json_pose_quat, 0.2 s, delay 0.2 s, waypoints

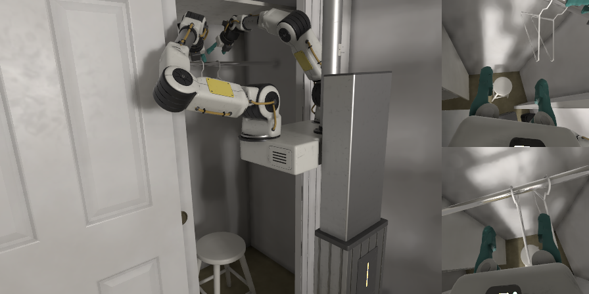R 594 -46 1497, 89 0 -45, 0 -100 0, 72. L 394 202 1437, 79 -38 -49, -37 -92 11, 72. Camera -565 750 1349, 81 -55 -23, -57 -82 -5
{"right": {"position": [0.594, -0.046, 1.497], "rotation": [0.001, 0.852, -0.001, 0.524], "gripper": 0.072}, "left": {"position": [0.394, 0.202, 1.437], "rotation": [0.145, 0.851, -0.137, 0.486], "gripper": 0.072}}

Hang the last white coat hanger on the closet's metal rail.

{"done": true}
